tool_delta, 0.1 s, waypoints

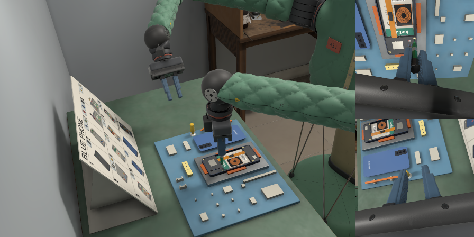R -79 672 1029, 22 71 -67, -95 0 -31, 24. L 53 711 793, 0 100 0, 3 0 -100, 12. Camera 829, -6 60 80, 99 10 0

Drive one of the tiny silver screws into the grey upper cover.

R500499499500500500500 L500500497500500445488
